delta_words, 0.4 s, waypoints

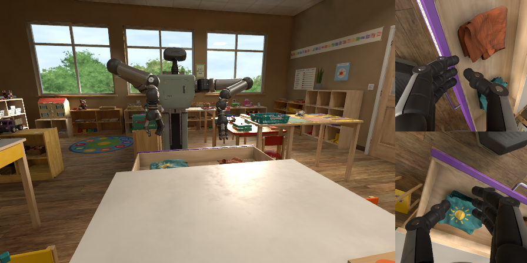R -269 282 1148, -2 100 0, 75 1 66, 37, tips 0 -28 145, 23 27 147, 0 27 147, -23 27 147. L 178 342 1278, 4 89 -45, -14 -44 -89, 10, tips 0 13 144, 23 -13 146, 0 -14 146, -23 -14 146. Base. Camera 1167, 0 23 97, 100 0 0

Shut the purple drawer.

R right 0 open 1t500501500i500501500m500500500r500499500 L left 30 down 27 away 33 tipnear 9 ccw 8 tipleft 2 close 9t500495500i500506500m500505501r500506500 B500500500
